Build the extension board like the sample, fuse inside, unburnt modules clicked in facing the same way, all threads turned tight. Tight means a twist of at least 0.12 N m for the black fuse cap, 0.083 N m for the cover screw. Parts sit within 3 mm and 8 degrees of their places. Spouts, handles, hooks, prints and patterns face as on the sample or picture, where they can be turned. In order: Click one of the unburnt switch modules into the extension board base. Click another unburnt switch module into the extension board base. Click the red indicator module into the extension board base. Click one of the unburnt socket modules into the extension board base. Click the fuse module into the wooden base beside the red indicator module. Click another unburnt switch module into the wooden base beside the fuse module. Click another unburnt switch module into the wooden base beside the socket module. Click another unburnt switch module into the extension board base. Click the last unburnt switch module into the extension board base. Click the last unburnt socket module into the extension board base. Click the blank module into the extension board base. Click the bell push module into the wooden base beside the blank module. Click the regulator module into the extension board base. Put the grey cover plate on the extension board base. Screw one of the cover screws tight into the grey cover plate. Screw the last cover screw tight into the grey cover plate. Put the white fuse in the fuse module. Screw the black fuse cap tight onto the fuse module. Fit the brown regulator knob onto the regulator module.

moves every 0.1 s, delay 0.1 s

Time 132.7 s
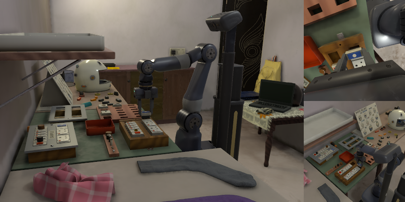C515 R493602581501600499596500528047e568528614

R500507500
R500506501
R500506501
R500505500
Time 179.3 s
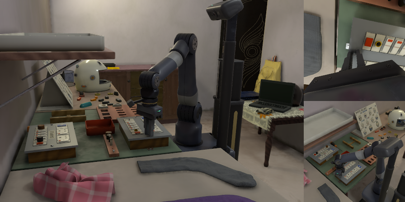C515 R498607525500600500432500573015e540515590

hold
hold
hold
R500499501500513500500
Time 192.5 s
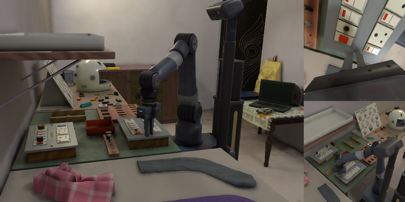C515 R498607525501600500557500582015e540515590

hold
hold
R500499501500500500485
hold
hold
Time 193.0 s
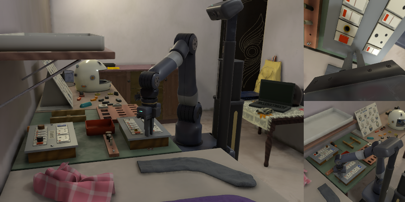C515 R498607525501600500557500582009e540515590

hold
R500499500500505500500
R500499500500525500500
R500499500500547500500
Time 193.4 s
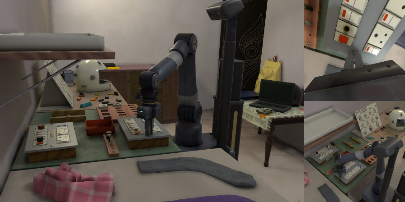C515 R498607525501600500563500578008e540515590

R500499500500558500500
R500499500500560501500
R500499500500560501500
R500499500499559500500
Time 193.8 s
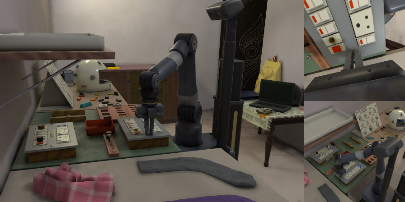C515 R498607525500600500600500505008e540515590

R500499500499560500500
R500499500500559500500
R499499500500560500500
R499499500500560500500
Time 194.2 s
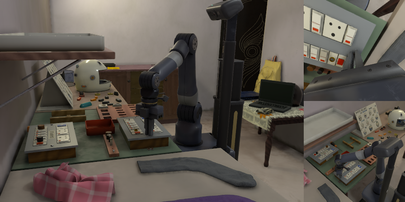C515 R498607525501600500567499426008e540515590

R499499500500560501500
R500499500500561501500
R500499500500560500500
R501499500499560500500
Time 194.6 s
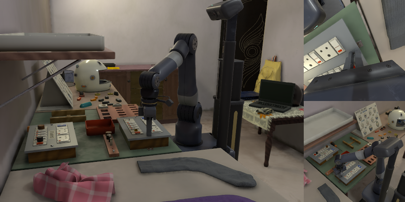C515 R498607525500600500485500401008e540515590

R500499500499561500500
R500499500499559500500
R500500500500560500500
R500500500500561500500
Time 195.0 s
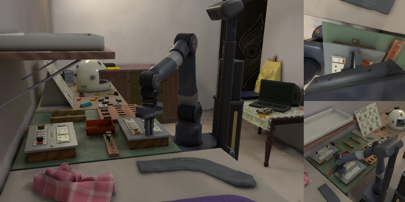C515 R498607525500600500414500449008e540515590

R500500500500560500500
R499500501500556500500
R500500502500535500500
hold
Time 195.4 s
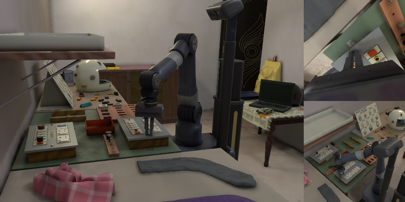C515 R498607525501600499404501528008e540515590

hold
hold
R500500501500500500510
R500500501500500500508
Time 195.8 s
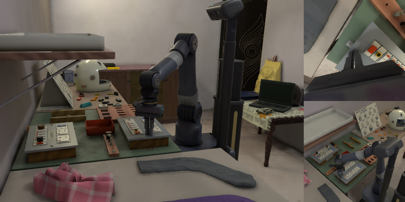C515 R498607525500600499406500533007e540515591

hold
hold
hold
hold
R497497499500496500510
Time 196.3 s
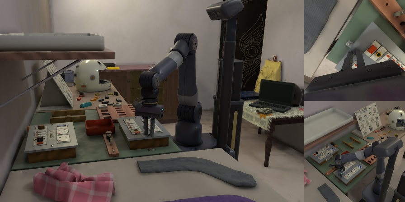C515 R498607525500600499406500533015e540515590

R493495497500489500500
R489495495500475500500
R487497494500461500500
R487498493500455500500
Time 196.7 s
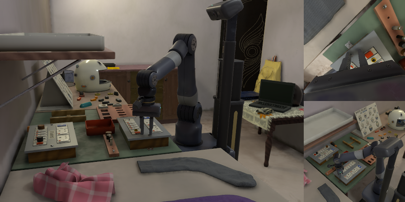C515 R493606522500600500401500490025e538516588

R487499493500454500500
R487499493500453500500
R487500493500453500500
R487500493499453500500
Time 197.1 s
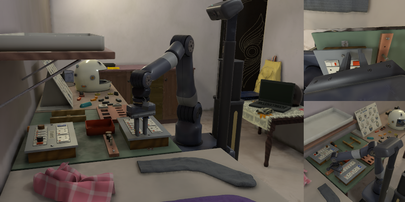C515 R488606519500600500424500435025e534518584

R488500494499453500500
R488499494500453500500
R488499494500453500500
R487499493500453500500
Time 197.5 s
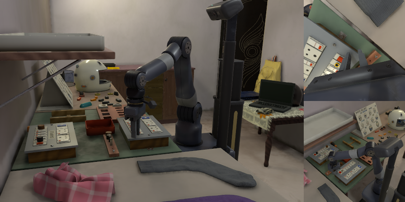C515 R483606516501600500485500401025e531519580

R487500493500453500500
R487500493499453500500
R488499494499454500500
R488499494500453500500
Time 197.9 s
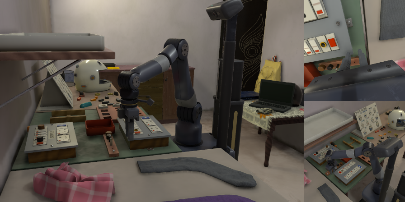C515 R477606513501600499552499415025e527522576

R488500494500453500500
R487500493500453500500
R487499494499453500500
R488499494499454500500
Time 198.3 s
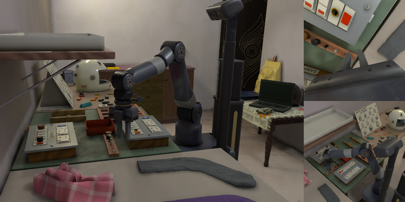C515 R472606509501600500595499469025e523525573

R487500493500455501500
R484503491500462501500
R483506491500472500500
R488512494499485500500
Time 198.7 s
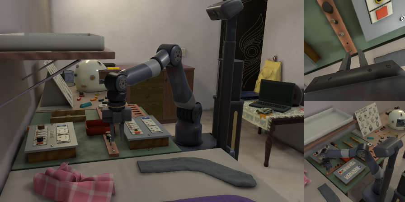C515 R465607505501600500597499524025e518529568

R494517497
R498515500
R499510500
R500505501
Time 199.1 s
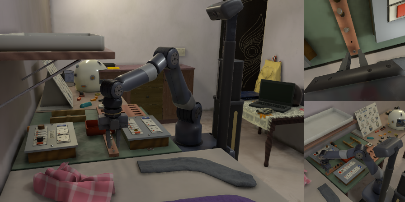C515 R463613504500600499596500528025e516531566

hold
R501499501500500500500
hold
hold
hold
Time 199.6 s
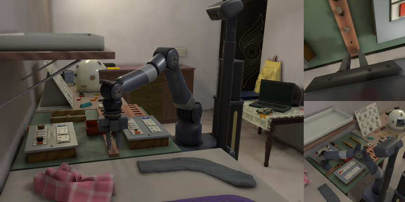C515 R463614504501600499596500528025e516531566

R501502502
R501505502
R500505501
R500504501
hold
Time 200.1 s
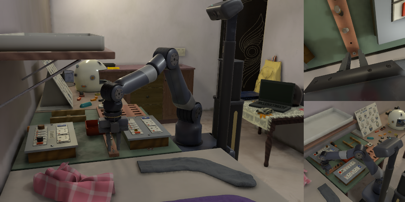C515 R463616504501600499596500528025e515531566

R501500501
R501499501500500500475
hold
R500499501
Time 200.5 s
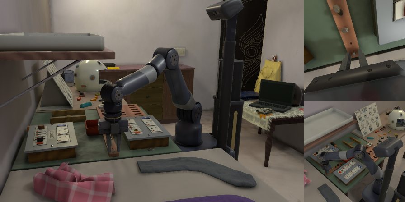C515 R463617504501600500596500528019e515531565

hold
hold
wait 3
R500494501
R500487501
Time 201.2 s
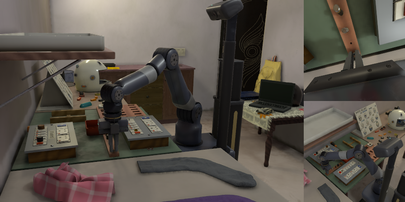C515 R463616504501600500596500528008e515531566

R501478502
R501474505
R503476516500497500500
R506482529500493500500
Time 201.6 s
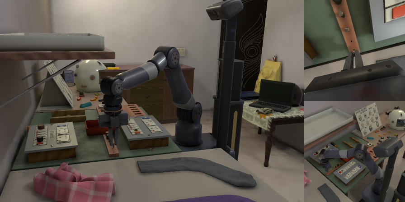C515 R464607505500600499596500529008e518528569

R510487542500484500500
R512492550500476500500
R512494555500471500500
R512494555500470500500
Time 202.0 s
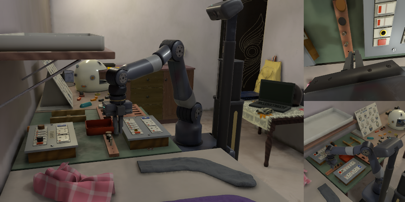C515 R468603524500600499584500554008e526520584

R512494555501470500500
R512495556501470500500
R512495555501470500500
R512495555500470500500
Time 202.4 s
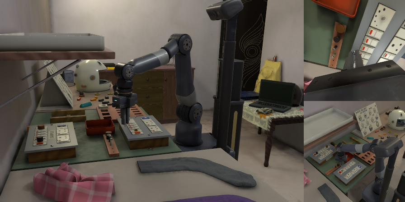C515 R473600551500600499548500588008e538514598

R512495555500470500500
R512494555501470500500
R511495553501474500500
R510497549500479500500
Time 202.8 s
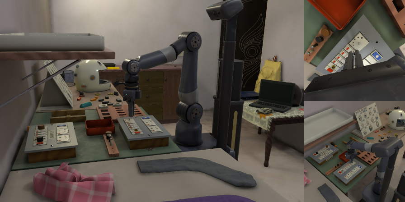C515 R478599571500600499511501599008e551513607

R508503537500488500500
R505509524501495500500
R502511512
R500510504
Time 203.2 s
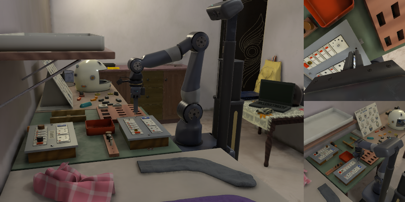C515 R481601585500600499495501600008e556513608

R500506501
hold
hold
hold
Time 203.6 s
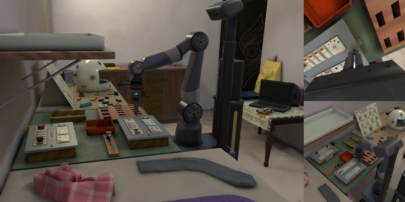C515 R481603586500600500495500600008e556513608

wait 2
R498502499
R497504498
R498505499
R500505500
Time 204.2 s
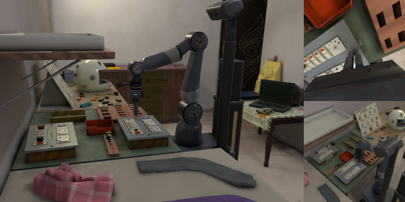C515 R480604585500600500495500600008e554513608

hold
R500501500
hold
hold
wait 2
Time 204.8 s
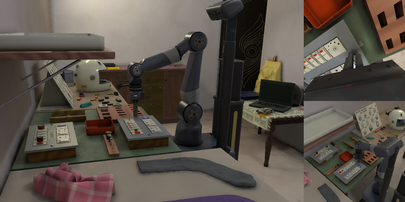C515 R480605585500600500495500600008e554513608

R500500499
hold
hold
R500502499
R500504499
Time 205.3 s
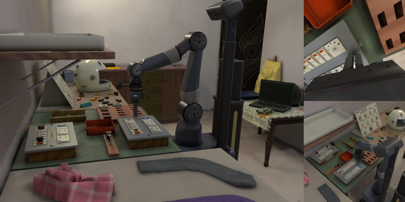C515 R480606585500600500495500600008e554513608

R501505499
R501504499499504500500
R501504499499525500500
R501504499500547499500
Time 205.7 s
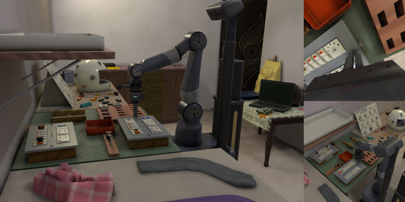C515 R480606585499600500510500599008e554513608

R500504500500558499500
R500502499499560500500
R499502498499560501500
R499502498500561500500
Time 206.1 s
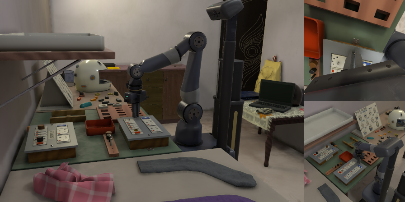C515 R480607586500600500582500557008e553513608

R499502498500561500500
R499502498500559501500
R499502498500561501500
R499502498499561501500
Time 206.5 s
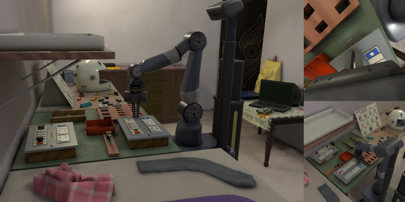C515 R480607586501600501592500460008e553513608

R498502498499561501500
R498502498500560501500
R498502498500560501500
R498502498499560501500
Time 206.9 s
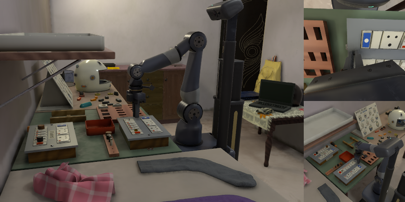C515 R481607586501600501537500407008e553513607

R498502498499560501500
R498502498500561501500
R498502499500560501500
R498502499500559501500
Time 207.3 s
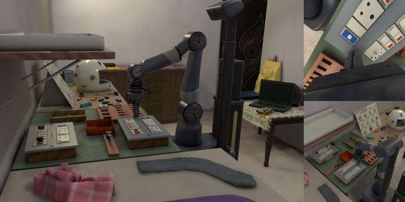C515 R480607585501600500451501413008e553513607

R498502499500560501500
R498502499500560501500
R498502499500559501500
R498501499500560501500
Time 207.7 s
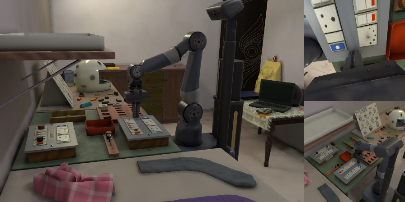C515 R480607585501600500402501483008e553513607

R498501500500561501500
R499502500500560501500
R499501500500559501500
R499501499500556500500
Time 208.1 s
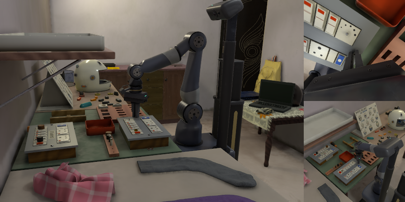C515 R480607585501600500424501565008e553513607

R499501499500536500500
R499501499500514501500
hold
hold
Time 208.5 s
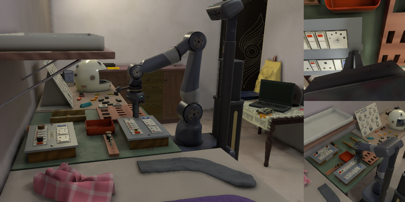C515 R480607585500600500449500586008e553513607

R499501499500500500510
R499501499500500500507
hold
hold
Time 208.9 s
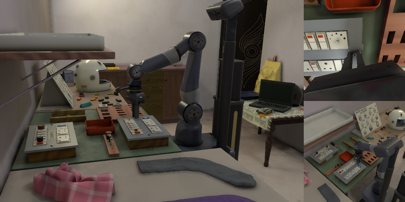C515 R480607585501600500449500586015e553513607

R501500501499496500500
R500500501499475500500
R500500501500453500500
R500500500500443500500
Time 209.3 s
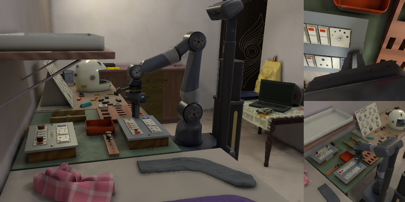C515 R480607585501600500422501563015e553513607

R500500500499441500500
R500500501499441500500
R500500501500441500500
R500500500500441500500
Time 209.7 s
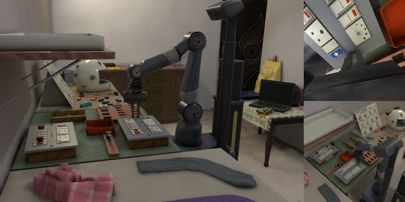C515 R480607585500600500402500479015e553513607

R500500500499441500500
R500500500499441500500
R500500501500440500500
R500500501500440500500
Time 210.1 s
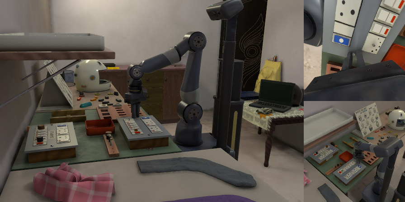C515 R480608585500600500454500411015e553513607

R500500500500439500500
R500500500500439500500
R501500500500441500500
R501500501500441500500
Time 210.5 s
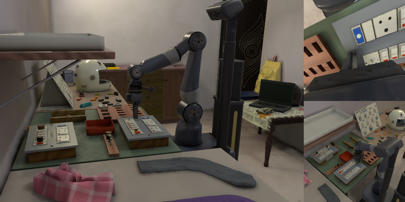C515 R480608585500600500541500409015e553513607

R500500501500440500500
R500500501500441500500
R500500500500441499500
R500500500500441499500
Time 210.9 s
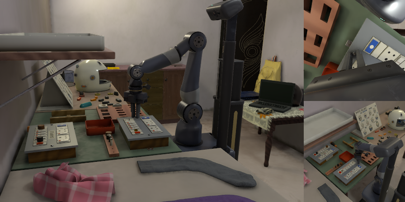C515 R480608585500600500597500474015e553513607

R500500500499440500500
R500500501499441500500
R500500501500441500500
R500500500500440500500
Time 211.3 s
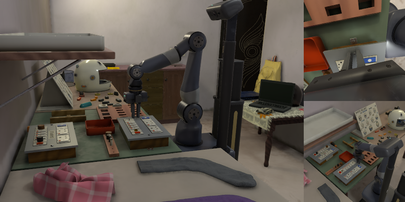C515 R480607585501600500581500559015e553513607

R500500500500440500500
R500500500499440500500
R500500500499444500500
R500500501500465500500
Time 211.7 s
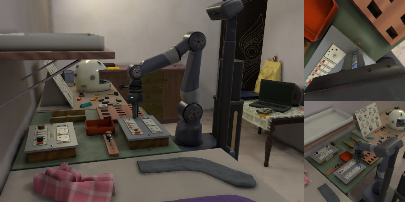C515 R480608585501600499507501600015e553513607

hold
R500500500500498500500
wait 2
R500500501500500500485
hold
